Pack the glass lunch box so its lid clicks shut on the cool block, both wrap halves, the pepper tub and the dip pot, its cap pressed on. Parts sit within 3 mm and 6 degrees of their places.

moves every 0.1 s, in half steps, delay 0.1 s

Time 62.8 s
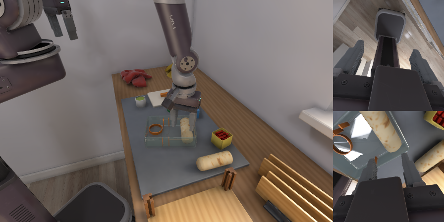C536 R511602360500600501589500454051e483480358 L399542430499600499583500444094e361429413

R560510428500578500500
R554508434498570499500
R545506444498560499500
R532504459500544500500
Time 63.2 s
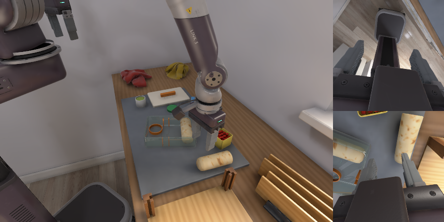C536 R523604346500600501555501416051e488487347 L399542430499600500583500444094e361429413

R522504473500530500500
R510500486499516498500
hold
R498496499
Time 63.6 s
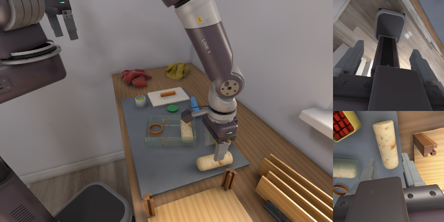C536 R530606338500600501527501404051e490491343 L399542430499600500583500444094e361429413

hold
R498502499
R501516502500498500500
R503532505
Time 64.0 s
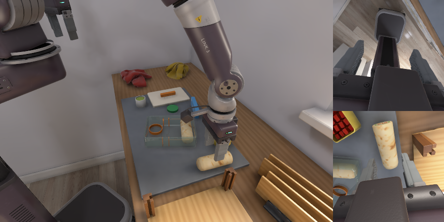C536 R530606338501600500526500404051e490491343 L399542430499600500583500444094e361429413

R503540505500498500500
R503538503
R501530502
R502520501
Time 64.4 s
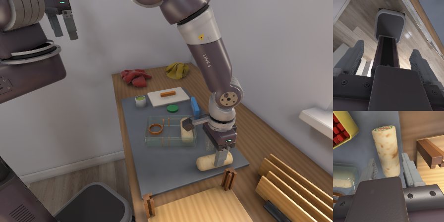C536 R531613339500600500528500404051e491499344 L399542430499600500583500444094e361429413

R500508500
hold
hold
R498498499500500500490
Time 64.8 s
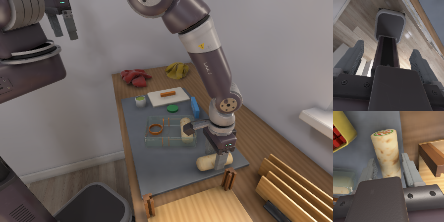C536 R532617339500600500528500404051e492502344 L399542430499600500583500444094e361429413

R498498499
hold
hold
R498498499500500500496
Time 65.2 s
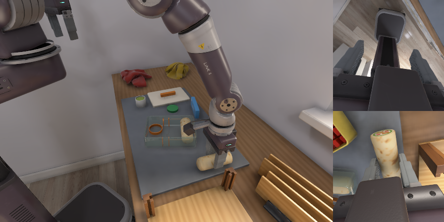C536 R532617339500600500528500404041e492502344 L399542430499600500583500444094e361429413

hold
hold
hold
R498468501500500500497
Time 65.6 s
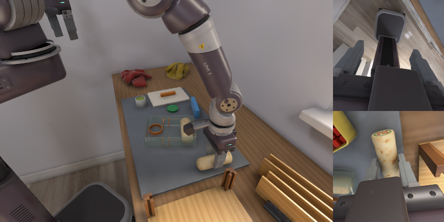C536 R532617339500600500528500404038e492502344 L399542430499600500583500444094e361429413

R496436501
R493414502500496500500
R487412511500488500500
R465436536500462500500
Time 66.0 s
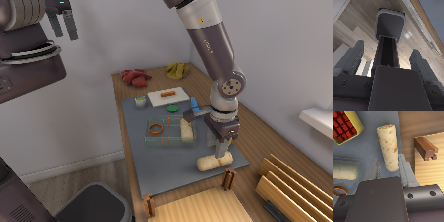C536 R532604340500600500530500405035e490492344 L399542430499600500583500444094e361429413

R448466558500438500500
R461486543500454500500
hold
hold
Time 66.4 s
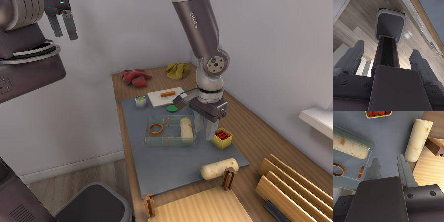C536 R524597348501600500558499419035e486481350 L398542431499600499583500444094e361429413

R499498498500500500500
R498498499500500500514
R507498490500506500500
R522502473500516500500
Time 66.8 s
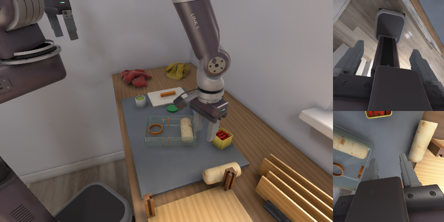C536 R525597348500600500558500418050e486481350 L399542430499600500583500444094e361429413

R537506458500524500500
R545508450500528500500
R548506449500528500500
R542506454500524500500
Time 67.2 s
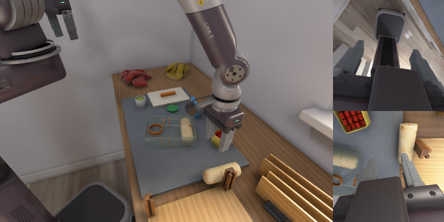C536 R533599339500600500542500409049e489486345 L399542430499600500583500444094e361429413

R533504464499520498500
R522500475499514498500
R510498486500508500500
R502498494500504500500
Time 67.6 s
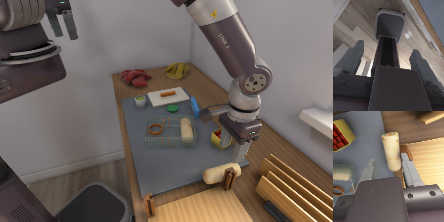C536 R540600331500600500529500404049e492492340 L399542430499600500583500444094e361429413

hold
hold
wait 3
R499498502
hold
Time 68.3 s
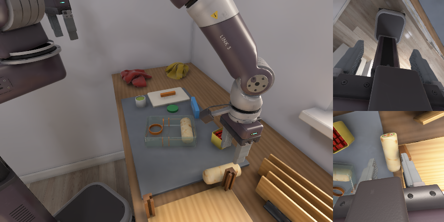C536 R541600331500600500528500404049e492493340 L399542430499600500583500444094e361429413

hold
hold
R479498492
R461498485
R454498481
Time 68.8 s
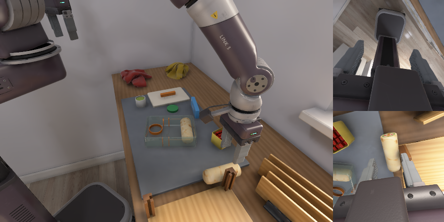C536 R540600331500600500528500404049e491492339 L399542430499600500583500444094e361429413

R454500481500498500500
R461500485
R470502489
R483520493
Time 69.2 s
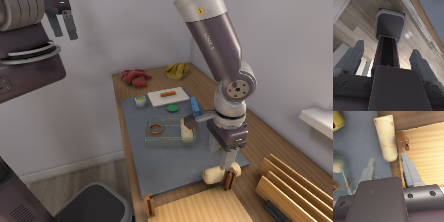C536 R530601327500600500529500404049e488488337 L398542430499600500583500444094e361429413

R492542498
R498552499
R500552500
R498548499
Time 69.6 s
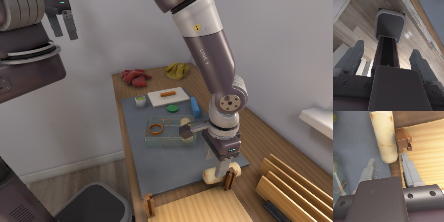C536 R528607326500600500529500404049e489494336 L399542430499600500583500444094e361429413

R496540501
R498532501
R498524501
R498512499
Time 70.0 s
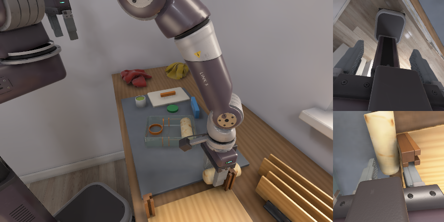C536 R528618326500600500529500404049e490503335 L399542430499600500583500444094e361429413

hold
hold
R498496499500500500491
hold
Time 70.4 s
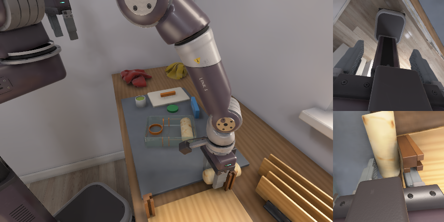C536 R528620326500600500529500404049e490504335 L399542430499600500583500444094e361429413

hold
hold
R498498501501500498496
hold
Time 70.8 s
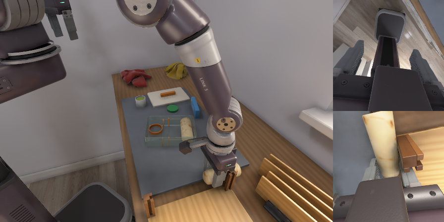C536 R528620326500600500529500404041e490504335 L399542430499600500583500444094e361429413

hold
hold
R488494497499500502497
R479490494
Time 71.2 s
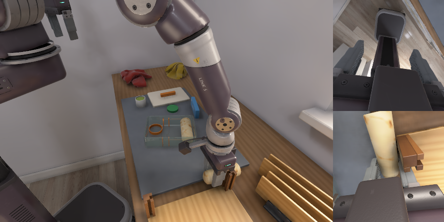C536 R528620326501600500529500404038e490504335 L399542430499600500583500444094e361429413

R471492492
R467496491
R471498492
R475502493500500500512
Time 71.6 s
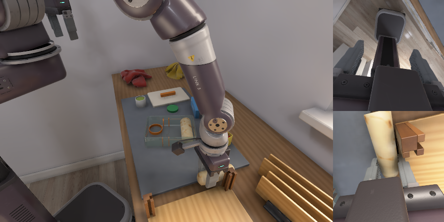C536 R524620325499600500529500404037e489501334 L399542430499600500583500444094e361429413

R487502494
hold
hold
hold
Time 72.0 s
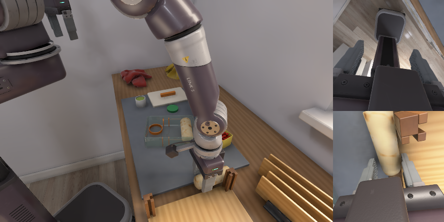C536 R520620323500600500529500404049e488501333 L399542430499600500583500444094e361429413

hold
R515494506500498500500
R531492509500496500500
R537492510499496498500
